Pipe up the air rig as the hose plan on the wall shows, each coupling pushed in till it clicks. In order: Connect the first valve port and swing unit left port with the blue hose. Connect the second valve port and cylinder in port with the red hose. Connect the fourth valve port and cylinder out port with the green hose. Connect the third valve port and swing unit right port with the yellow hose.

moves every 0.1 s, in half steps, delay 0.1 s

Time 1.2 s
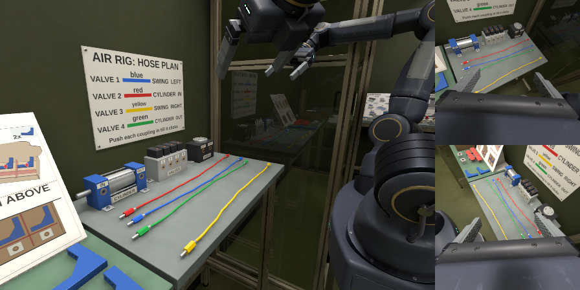C515 R555488451429563467449486585110e659451423 L516491355475562574590487542110e603464283

hold
R495510497497504501500 L489504507503496499500
R484526493493508500500 L471514518507490497500
R469540489486514501500 L451526527510484492500
R462550486483520501500 L437534535512480491500
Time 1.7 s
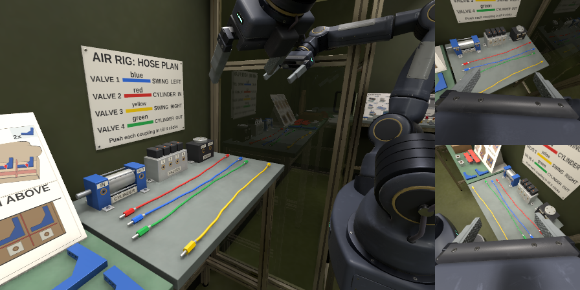C515 R552492449428561468452490587110e659451423 L512493358472560575588484546110e601462284

R459556487481524500500 L431540538514474492500
R459554490480524502489 L430546535515472490492
R462550498482526503500 L434548533512472491500
R464548502483526501491 L437552532512472491481
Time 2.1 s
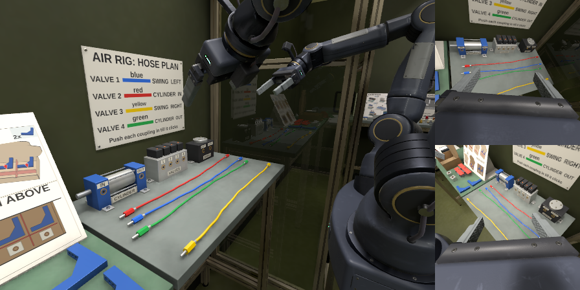C515 R543504447422556472469503595099e656451428 L496503366462555574576472559110e590457289

R466544506485526502500 L440552530510470492500
R468540511486526501495 L444552527508470491478
R474532512488524500500 L457544521507474492500
R482524510490518501500 L469538517505480496500
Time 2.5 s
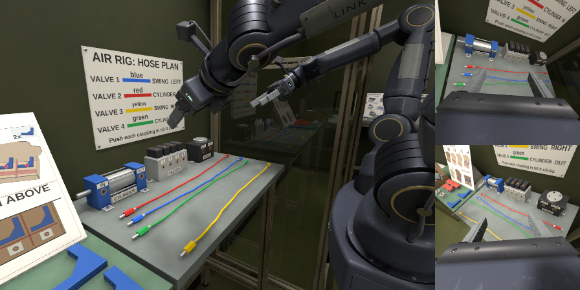C515 R535514449417553482488514598085e652452434 L483514373451554569559463571086e577453295

R492512505495510501500 L483520509501488498500
R499504502 L496506502500494500500
hold
hold
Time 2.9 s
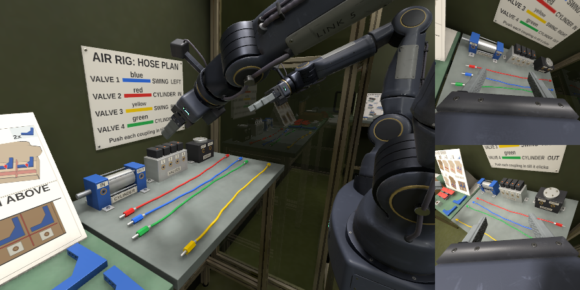C515 R533516450416552486494518598085e650452437 L480518374446554565553461575086e571452298

L501498498
hold
hold
R504496498
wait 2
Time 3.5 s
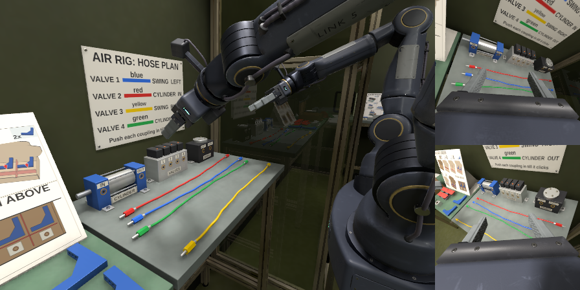C515 R533516450416552486494518598085e650452437 L480518374446554565553461575086e571452298

hold
B501502500
B504510503
B508525508
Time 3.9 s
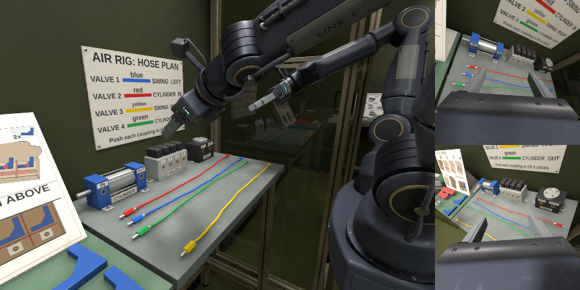C515 R533516450416552486494518598085e650452437 L480518374446553565553462575086e571452298

B512538512
B515544514
B513539512
B510529509
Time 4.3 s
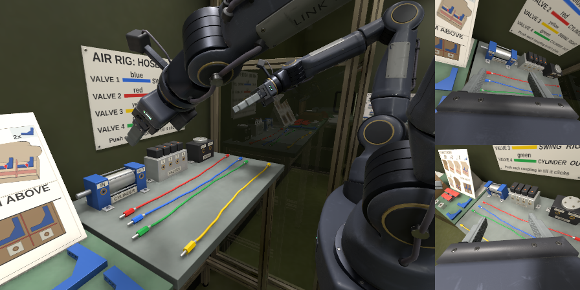C515 R515516435416552483490517598085e635452428 L465518357444553563550461577086e560452287

B505514505
hold
hold
hold
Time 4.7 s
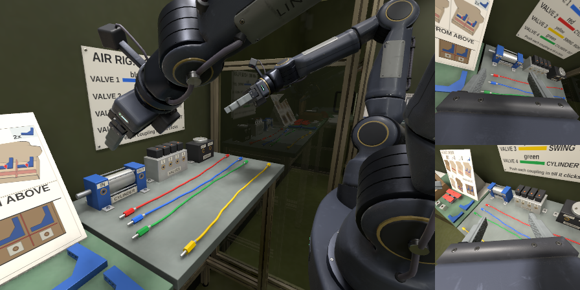C515 R511516431416552482489517598085e628452423 L461518353443553563550462578086e555452281

hold
hold
hold
hold
R495512516498510499500 L492508505501494498500
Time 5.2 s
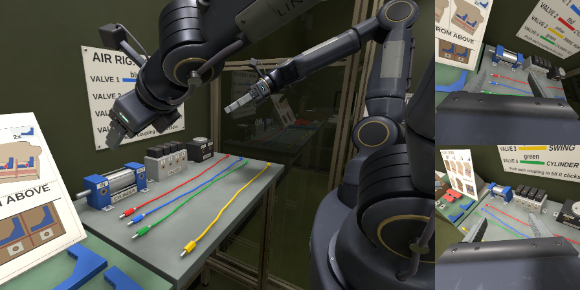C515 R510516431416552482489517598085e628452424 L461518353443554563549461578086e555452281

R490526533496520500500 L482520510502488497500
R487536546494526499500 L476532516501484494500
R487542553493532496497 L473540519501478494497
R490544552492534493500 L473540519501476494500
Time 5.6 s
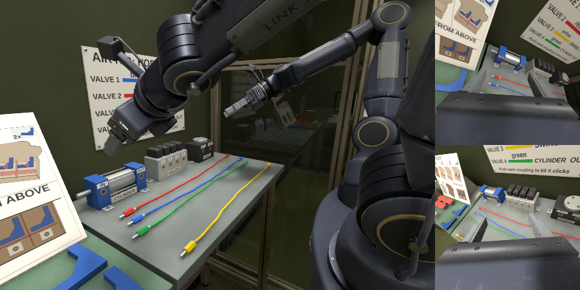C515 R508521438415552491502520598085e625453427 L457523355440555558542459581086e550452284

R493546551494536494500 L474542517499474495500
R495544548494536494500 L476542513499474495491
R499544548495536492500 L481540512499474495482
R501538545495534492485e459498499 L485536510497474493500
